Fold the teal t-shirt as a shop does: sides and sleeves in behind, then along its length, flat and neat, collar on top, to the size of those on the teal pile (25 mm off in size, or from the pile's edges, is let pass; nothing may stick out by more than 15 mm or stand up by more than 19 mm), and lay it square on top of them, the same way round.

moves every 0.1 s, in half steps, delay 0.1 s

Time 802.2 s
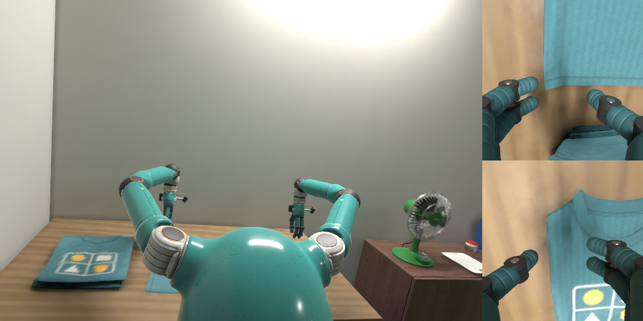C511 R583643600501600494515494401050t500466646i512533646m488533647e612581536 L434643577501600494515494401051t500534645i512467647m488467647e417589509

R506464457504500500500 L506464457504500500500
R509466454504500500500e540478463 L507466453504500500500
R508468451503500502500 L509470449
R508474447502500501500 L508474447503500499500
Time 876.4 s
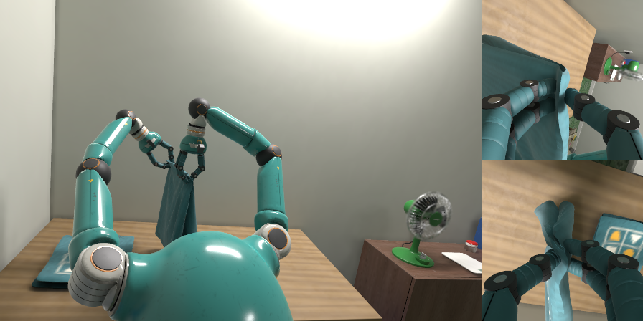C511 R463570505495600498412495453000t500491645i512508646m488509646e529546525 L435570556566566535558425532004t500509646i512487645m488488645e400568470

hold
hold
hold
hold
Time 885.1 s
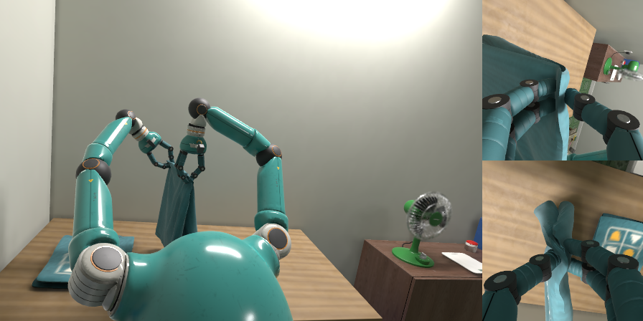C511 R463570505495600498412495452000t500491645i512508646m488509646e529547525 L434570556566566536558425532004t500509646i512487645m488488645e399568470

R491500511498492499500 L476500502501492498500
R490500513500490500500 L476500502501490498500
R489500515502490501500 L473500503501490498500
R489500515500490500500 L471500502502490497500
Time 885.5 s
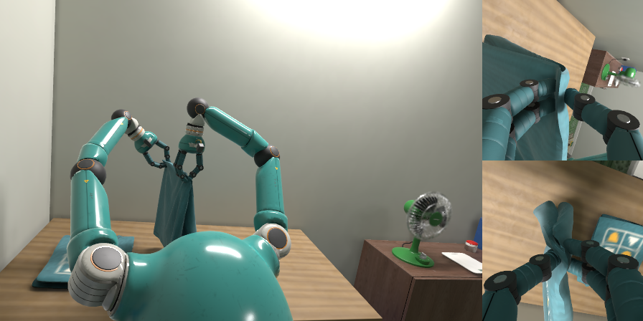C511 R461570508496600497416495446000t500491645i512508646m488509646e527548526 L429570556564565540555424535004t500509646i512487645m488488645e395569468

R489498515500488500500 L471502502502488497500
R487500518501488498500 L468500502502488497500
R487500518501488498500 L468500502504488498500
R487500518501488498500 L468500502504488498500
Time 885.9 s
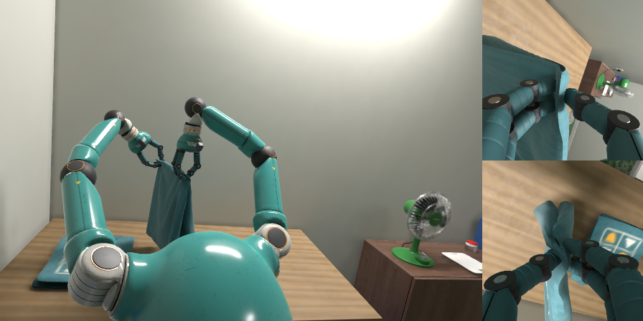C511 R458570511496600497420495440000t500491645i512508646m488509646e525549526 L423570557562564546551423538004t500509646i512487645m488488645e391570465

R486500520502486501500 L467500501502486497500
R485500521503486499500 L464500502502486497500
R484500523501486498500e484498495 L464500502502486497500
R482500522501486498500e484494491 L464500502502486497500
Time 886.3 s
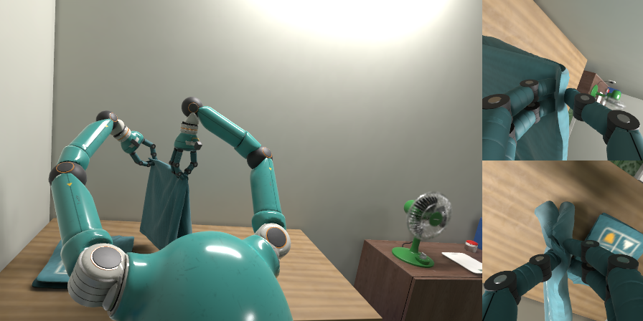C511 R456570515497600497426496433000t500491645i512508646m488509646e521550527 L416570558558561553545421541004t500509646i512487645m488488645e385571462

R482498522504486498500e485492489 L464500502505486496500
R483498525504486498500e484492488 L462500501505484496500
R480500526504484498500e483490485 L462500501505484496500
R479502527506484497500e480492483 L462500501504484498500
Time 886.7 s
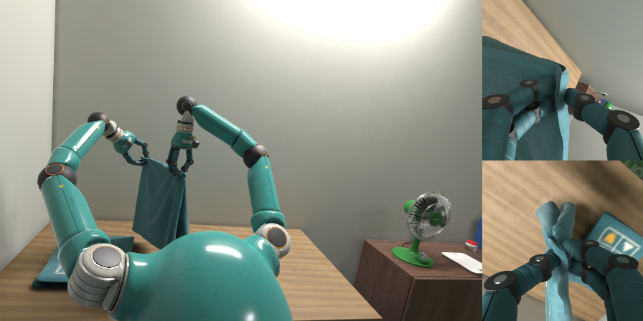C511 R451570521500600499435499424000t500491645i512508646m488509646e517548524 L406570559553558562537418544004t500509646i512487645m488488645e379573456

R478500526506486497500e478490482 L462498501504486498500
R478500526505486496500e475492483 L462500501505486496500
R478498526506484497500e473492482 L462502501505484496500
R477500528509484496500e472494481 L461502503504484498500
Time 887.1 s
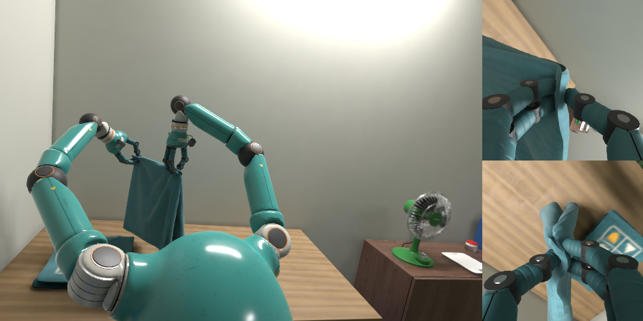C511 R447570527502600502443503418000t500491645i512508646m488508646e512547521 L399570559548555569531416545004t500509646i512487645m488488645e376574453

R477500528509484496500e470496480 L462500501504484498500
R476500530509484496500e466498480 L462500501505484496500
R476500530510484494500e464500479 L462500501505484496500
R474500529512484495500e463502480 L461498503505484499500
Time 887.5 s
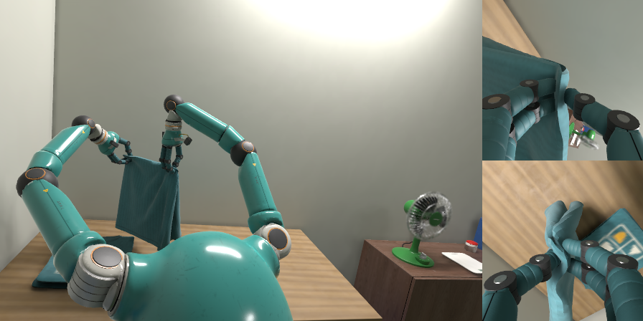C511 R442570533505599509454510412000t500491645i512508646m488508646e505546517 L390571560540551576524414546004t500508646i512487645m488488645e373575449

R473500530514484496500e462506485 L464500502505484499500
R473502530515486495500e462508482 L464502502505484499500
R473502530515486495500e461508479 L464500502505484499500
R471502529515484495500 L464502502505484499500
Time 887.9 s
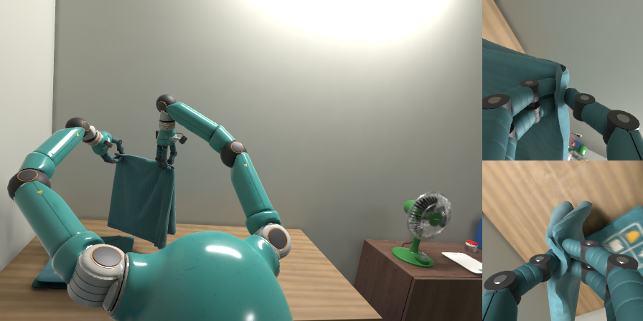C511 R436570541508598520466522408000t500491645i512508646m488508646e495548512 L381570561530547583517412544004t500508646i512487645m488488645e369576445

R473500530516484496500 L464500502506484497500
R473500530518486497500 L466500503506486497500
R470500531518486497500 L467500504505486499500
R470502531519486495500 L466500503505486499500
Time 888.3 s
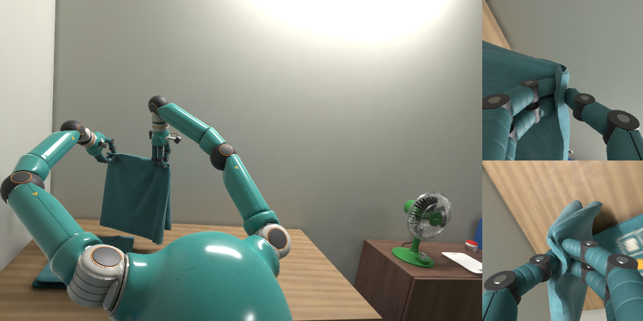C511 R431570547508595531476532408000t500491645i512507646m488508646e489550509 L374570561522543587511410542004t500508646i512487645m488488645e368577443

R469502528521486496500 L466500503505486499500
R469500528522486499500 L467500504505486499500
R471500529522486499500 L470500503505486499500
R471500529522486499500 L470500503504486500500
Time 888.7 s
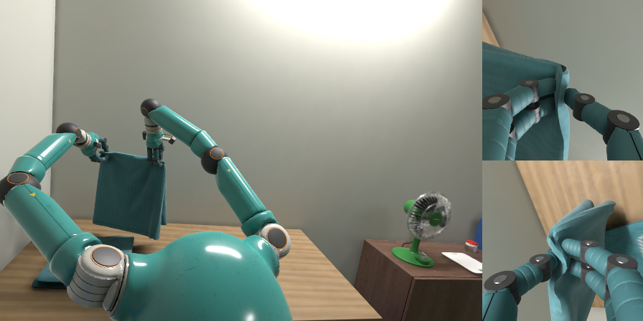C511 R424570554507589546487546412000t500491645i512507646m488508646e483553506 L366570562513540591506408539004t500508646i512487645m488488645e367577441

R469502528522486499500 L469500505505488499500
R470502527522488499500 L471500506505488499500
R470502527523488500500 L471502506504488500500
R470500527523488500500 L474500505506488501500
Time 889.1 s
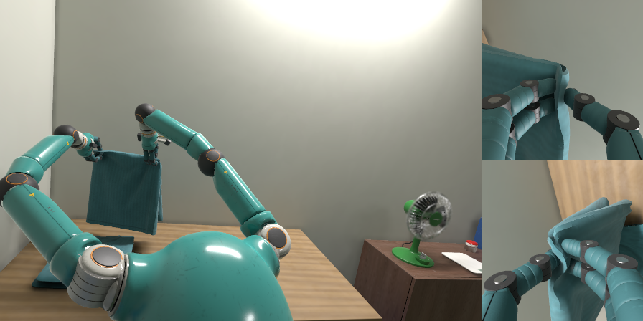C511 R418570561503580560496560420000t500491645i512507646m488508646e480555506 L359571563505536593501407536004t500508646i512487645m488488645e366577440

R473500526522488502500e503496502 L474500505507488500500
R471502525522488502500e505494503 L474500505505490499500
R474502524522490502500 L473500507504490500500
R474502524521490503500 L476500509504490500500
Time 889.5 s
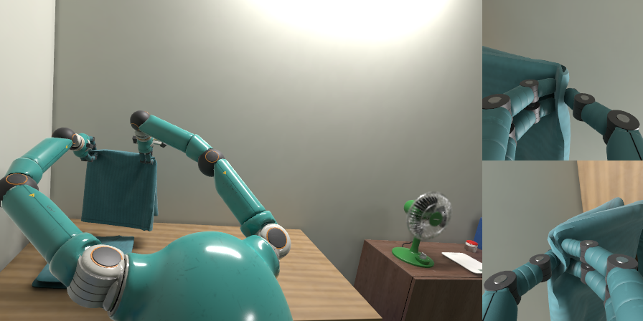C511 R411570567497569573503573431000t500491645i512507646m488508646e481555506 L353571565497532595499405532004t500508646i512487645m488488645e366578440

R474502524521490503500 L477502507504490500500
R475502523521492503500 L475500506504490500500
R474502520521492503500 L475498506506492501500
R474502520520492502500 L477500507506492501500
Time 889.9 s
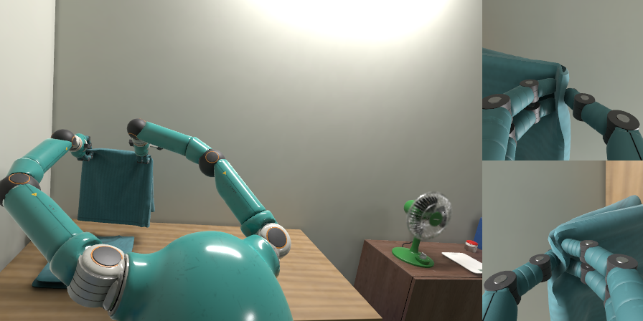C511 R405570574491554583506584446000t500491645i512507646m488507645e481556508 L347570567489529595497404528004t500508646i512487645m488488645e367578442

R476502521519492504500 L480502507504492500500
R477504519519492504500 L482500508504494500500
R480502518519494504500 L482500508504494500500
R481502517519496504500 L482500508504494500500
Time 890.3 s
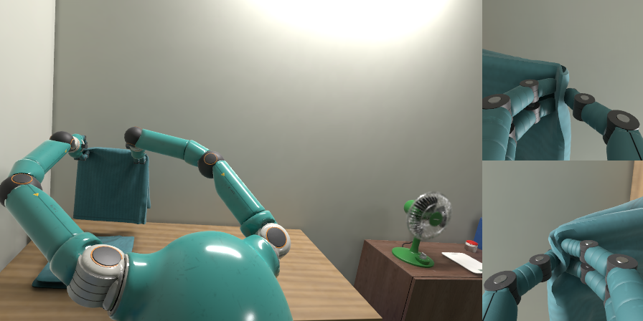C511 R400570578485543589507590457000t500491645i512507646m488507645e481558509 L343571568485526595496403525004t500508646i512487645m488488645e367578443

R481502517517496503500 L482500508
R482502515515496502500 L482500508503496499500
R482500515514496504500 L483500509504496500500
R483500513514496504500 L484498507503496502500
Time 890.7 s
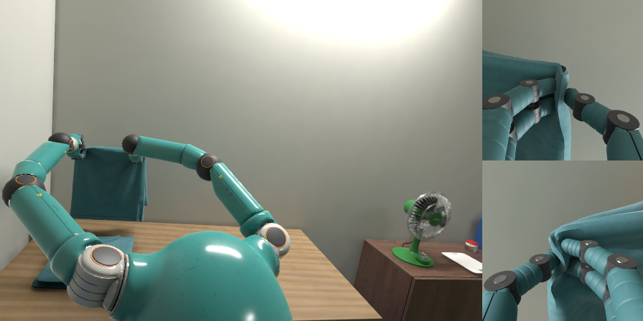C511 R396571582482530594506595471000t500491645i512507646m488507645e478561509 L338571570481523595495403523004t500508646i512487645m488488645e368580446

R485500510514496504500 L485498505502496501500
R486502508512498503500 L487500506503498499500
R492502505506498501500
hold
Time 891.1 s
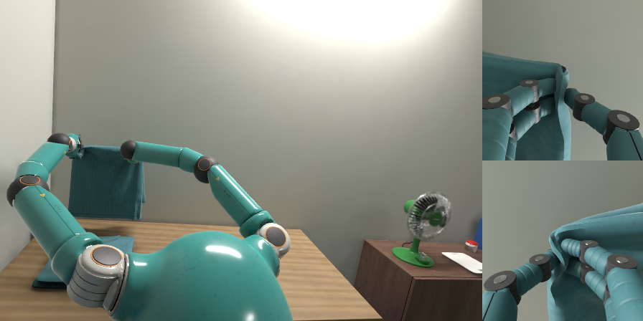C511 R392571584479521595505598480000t500491645i512507646m488507645e477563509 L335571572479521595495402521004t500508646i512487645m488488645e369581448

hold
hold
hold
hold
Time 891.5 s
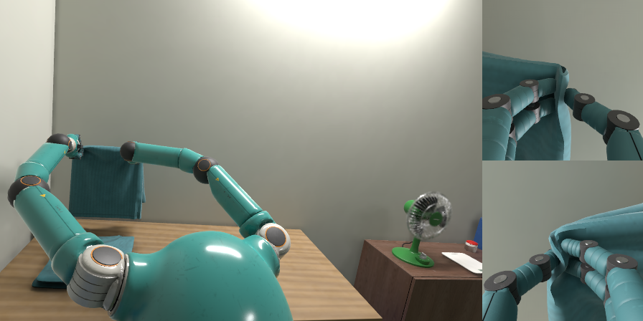C511 R392570584479521595505598480000t500491645i512507646m488507645e477563510 L335571572479521596495402521004t500508646i512487645m488488645e369581448

hold
R501498503
hold
hold
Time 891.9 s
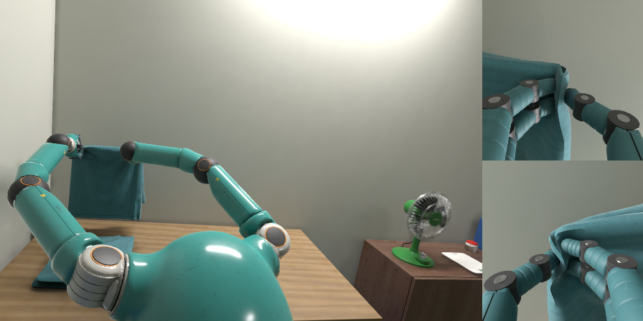C511 R392570585479521595505598480000t500491645i512507646m488507645e477563510 L335571572479521596495402521004t500508646i512487645m488488645e369581448

hold
R501500498
hold
hold
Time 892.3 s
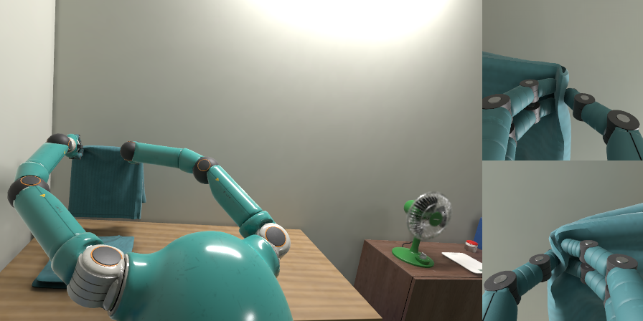C511 R392571584479521595505598480000t500491645i512507646m488507645e477563510 L335571572479521595495402521004t500508646i512487645m488488645e369581448

hold
hold
hold
hold
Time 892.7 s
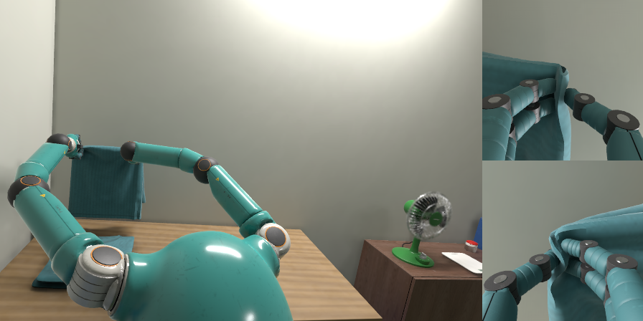C511 R393570584479521595505598480000t500491645i512507646m488507645e477563510 L335571572479521595495402521004t500508646i512487645m488488645e369581448

hold
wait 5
R499508497 L501506498500498500500
R499518495 L501514494
R501522494 L502518492
